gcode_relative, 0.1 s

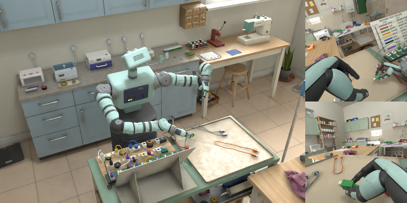R 547 211 51, 5 82 -57, 97 9 22, 5, tips 13 26 104, 14 49 105, 6 37 55. L 430 333 243, 0 -51 -86, -100 0 0, 16, tips 13 -19 105, 12 -59 105, 5 -36 62. Base. Camera 1845 -609 1320, -77 33 -55, 41 91 -2

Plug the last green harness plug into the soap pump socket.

T1 G91 G1 X-0.9 Y-2.7 Z12.3 A-1.5 B-0.3 C-0.5 S0.0
T1 M100 (thumb) 0.7 1.2 0.3
T2 G91 G1 X0.0 Y0.0 Z0.0 A0.0 B0.0 C0.0 S16.0
